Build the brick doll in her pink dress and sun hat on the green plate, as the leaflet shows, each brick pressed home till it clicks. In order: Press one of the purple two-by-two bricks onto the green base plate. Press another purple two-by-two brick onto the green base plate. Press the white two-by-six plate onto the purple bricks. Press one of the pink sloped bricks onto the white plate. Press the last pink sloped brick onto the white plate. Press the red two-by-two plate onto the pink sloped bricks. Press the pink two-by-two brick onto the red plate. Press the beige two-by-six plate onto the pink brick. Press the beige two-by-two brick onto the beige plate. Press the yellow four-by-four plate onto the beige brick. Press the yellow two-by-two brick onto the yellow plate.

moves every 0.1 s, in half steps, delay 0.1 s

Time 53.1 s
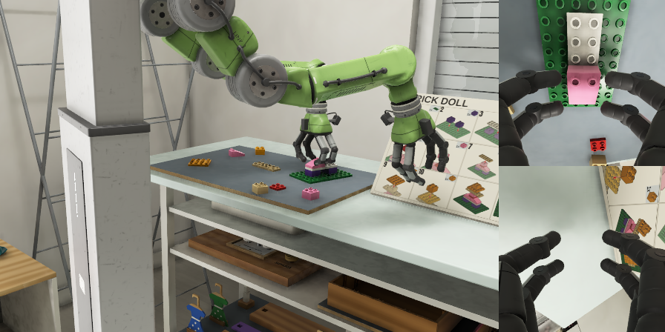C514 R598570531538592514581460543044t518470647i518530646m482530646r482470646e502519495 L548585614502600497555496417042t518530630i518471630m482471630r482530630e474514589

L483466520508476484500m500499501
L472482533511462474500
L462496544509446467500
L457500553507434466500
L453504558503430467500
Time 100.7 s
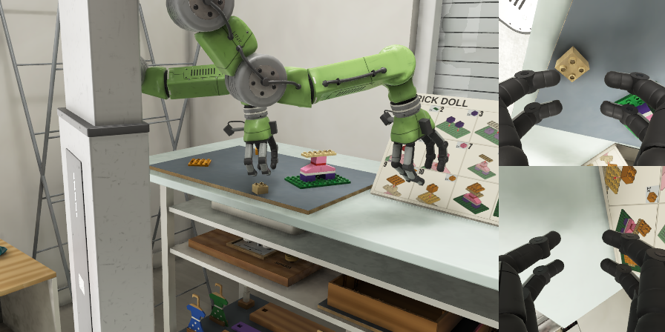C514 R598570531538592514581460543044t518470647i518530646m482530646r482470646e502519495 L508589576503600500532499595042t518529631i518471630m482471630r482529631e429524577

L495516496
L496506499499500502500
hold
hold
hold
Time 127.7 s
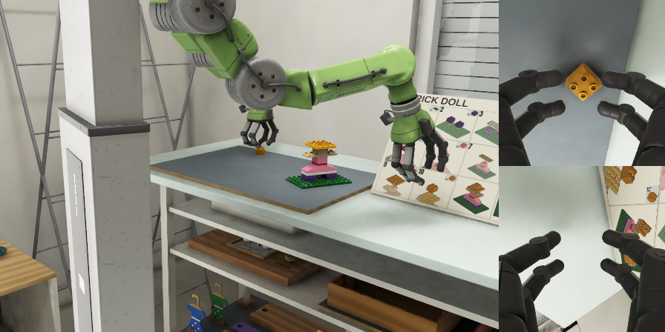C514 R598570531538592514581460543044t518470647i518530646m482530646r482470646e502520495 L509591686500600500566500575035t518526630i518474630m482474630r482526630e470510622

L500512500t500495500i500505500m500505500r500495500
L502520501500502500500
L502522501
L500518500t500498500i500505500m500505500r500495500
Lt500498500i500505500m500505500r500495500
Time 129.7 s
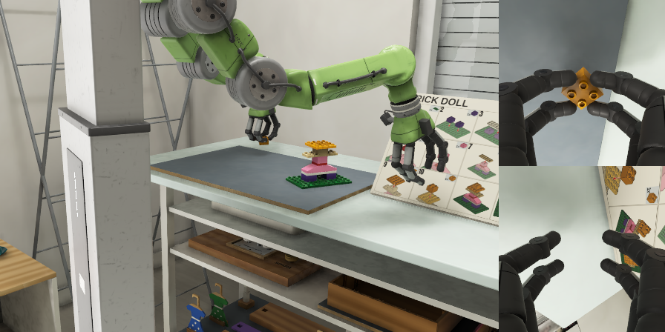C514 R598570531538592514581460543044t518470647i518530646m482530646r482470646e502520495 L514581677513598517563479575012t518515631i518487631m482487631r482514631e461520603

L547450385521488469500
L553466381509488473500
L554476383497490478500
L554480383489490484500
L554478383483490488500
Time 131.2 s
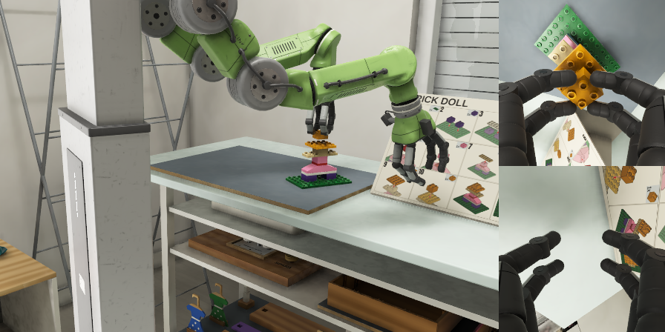C514 R598570530537592514581460543044t518470647i518530646m482530646r482470646e502520495 L549565602500600500536500593012t518515630i518487631m482487631r482514631e475516584

L496508499
hold
L499504502
L500504500
hold
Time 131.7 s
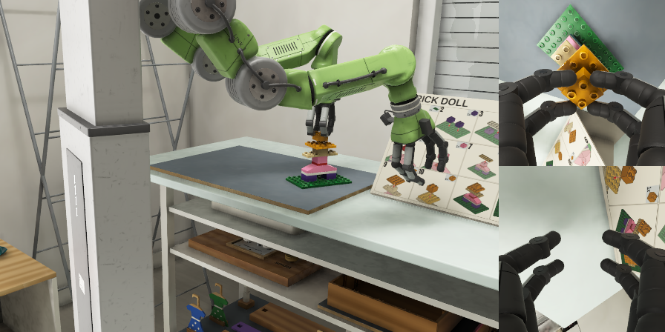C514 R598570531538592514581460543044t518470647i518530646m482530646r482470646e502520495 L549565602500600500536500593012t518515630i518487631m482487631r482514631e475516585

hold
hold
L498504499503496499500
L498508499503492497500
L498510499
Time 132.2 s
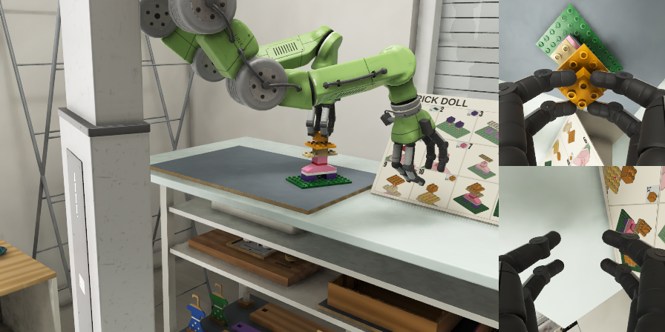C514 R598570530538592514581460543044t518470647i518530646m482530646r482470646e502520495 L549566602501600501534499594012t518515630i518487631m482487631r482514631e474516584

L498510499
L497506501
hold
L496502499
L499502496r500484490
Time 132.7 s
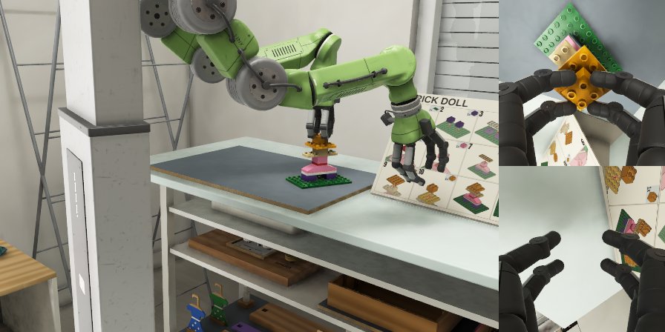C514 R598570531538592514581460543044t518470647i518530646m482530646r482470646e502520495 L549567602501600501533498594012t518515630i518487631m482487631r482514631e474517584

L501502498
L502502501
L501502503
L499502504
hold
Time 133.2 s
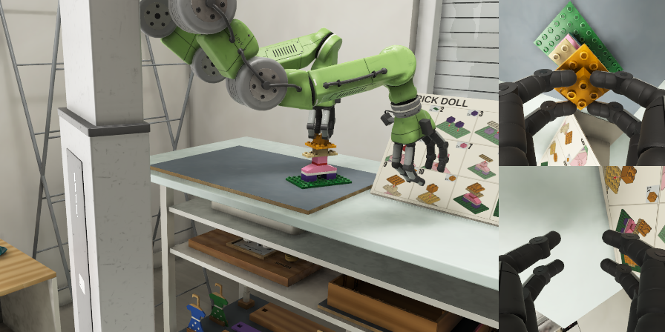C514 R598570530538592514581460543044t518470647i518530646m482530646r482470646e502520495 L549567602501600501533499594012t518515630i518487631m482487631r482514631e474517584

L496504499
hold
L496506499
L498512499
L498516499
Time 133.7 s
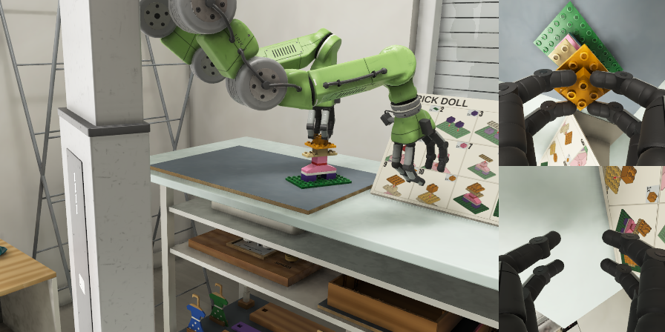C514 R598570530538592514581460543044t518470647i518530646m482530646r482470646e502520495 L549568602501600501533498594012t518515630i518487631m482487631r482514631e474517584

L498520499
L498522499
L498524499
L496524499
L496524499
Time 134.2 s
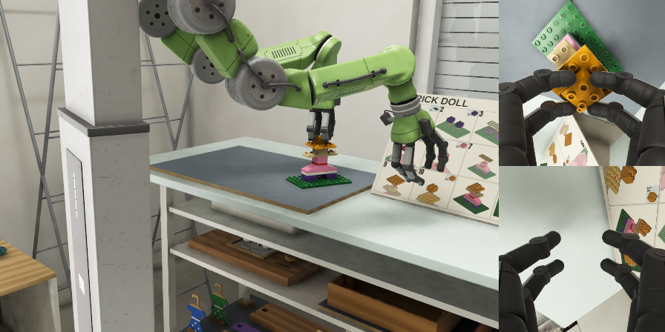C514 R598570530538592514581460543044t518470647i518530646m482530646r482470646e502520495 L550569602502600501533498594012t518515630i518487630m482487630r482514630e474517584

Lr500485493
hold
L494518500
L494516500
hold
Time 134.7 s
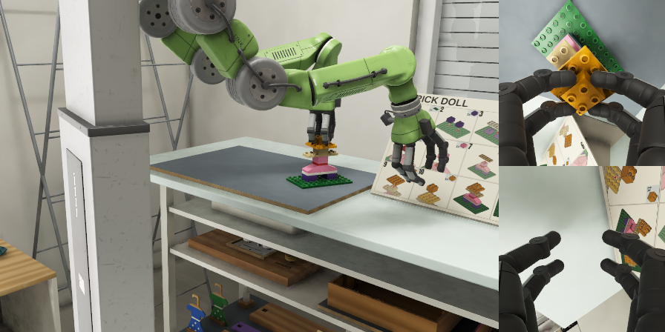C514 R598570530538592514581460543044t518470647i518530646m482530646r482470646e502520495 L550570602502600501533498594012t518515630i518487630m482487630r482514631e474518584

hold
L496506501500500500500t500496498i500507497m500507497r500492496
L498500499t500500499i500501500m500501500r500499500
L500498500t500501500i500499500m500499500r500501500
Lt500502500i500498500m500498500r500502500
Lt500503500i500497500m500497500r500503500
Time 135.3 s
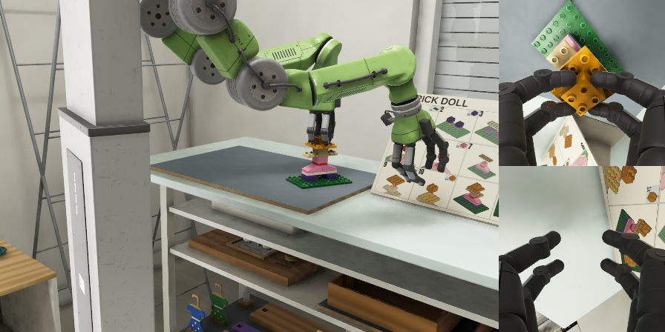C514 R598570531538592514581460543044t518470647i518530646m482530646r482470646e502521495 L550570602502600501533498594014t518516630i518486631m482487631r482515631e474518584

Lt500503500i500497500m500497500r500503500
Lt500508500i500491500m500490500r500509500
L498500499t500512501i500486500m500486500r500513500
L498492499m500487500
L498482499
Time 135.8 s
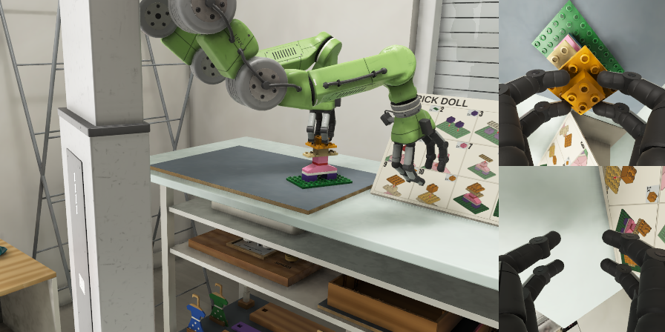C514 R598570530538592514581460543044t518470647i518530646m482530646r482470646e502520495 L550569602502600501533498594035t518526631i518475631m482476631r482525631e474517584

L497480501501500498500
L494480506502500494500
L478482520506500481500
L462484538511500468500
L440482558515500461500
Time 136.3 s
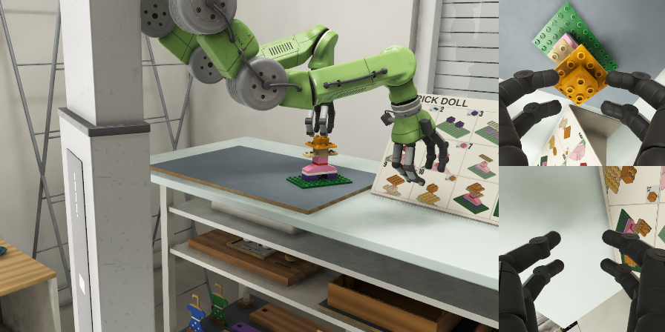C514 R598570530537592514581460543044t518470647i518530646m482530646r482470646e502520495 L548564605511599504533492594044t518530631i518470631m482470631r482529631e465520583

L422480575517500463500
L411484582511500485500
L407492583505498510500
L414498573501498523500
L423504561497498522500
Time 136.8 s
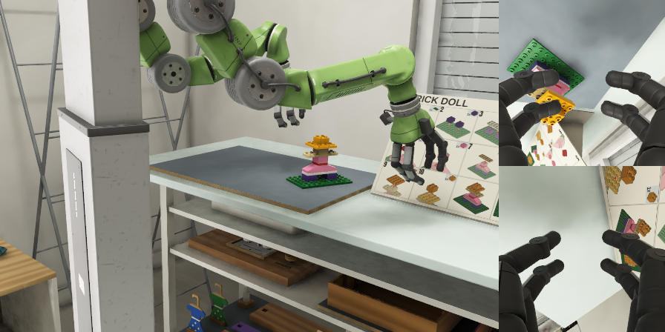C514 R598570531538592514581460543044t518470647i518530646m482530646r482470646e502520495 L525559626522597513531480593044t518530631i518470631m482470631r482529631e448522580

L442504542497500516500
L460502525499500510500
L480502510500500506500
L491504501
hold
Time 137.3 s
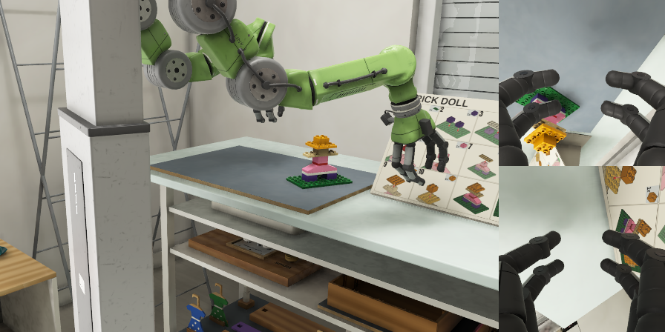C514 R598570531538592514581460543044t518470647i518530646m482530646r482470646e502520495 L516559632515598511533485593044t518530631i518470631m482470631r482529631e448521581

hold
hold
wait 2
L500502500
hold
hold
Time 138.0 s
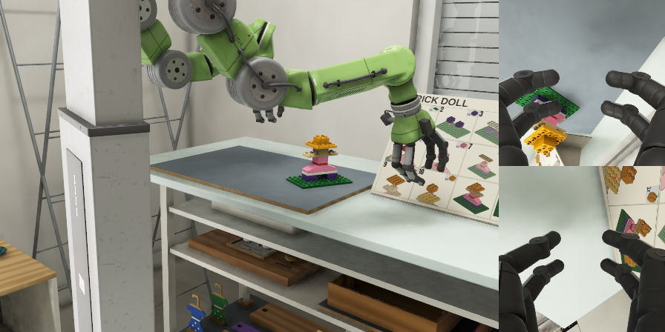C514 R598570531538592514581460543044t518470647i518530646m482530646r482470646e502520495 L516560632514598511533485593044t518530631i518470631m482470631r482529631e448521581

hold
hold
hold
hold
hold
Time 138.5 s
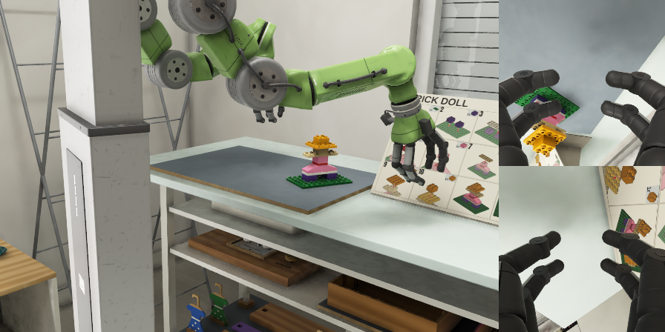C514 R598570531538592514581460543044t518470647i518530646m482530646r482470646e502520495 L516560632514598511533485593044t518530631i518470631m482470631r482529631e448521581

hold
hold
hold
hold
hold
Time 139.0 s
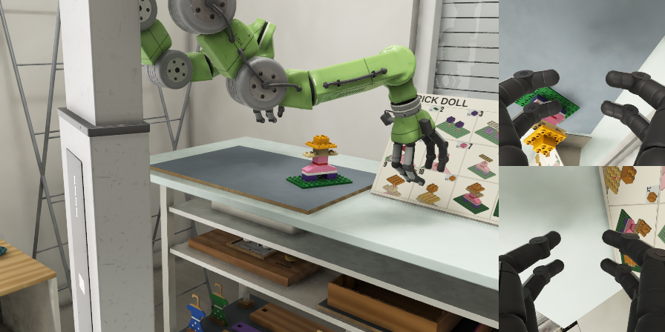C514 R598570531538592514581460543044t518470647i518530646m482530646r482470646e502520495 L516560632514598511533485593044t518530631i518470631m482470631r482529631e448521581

done
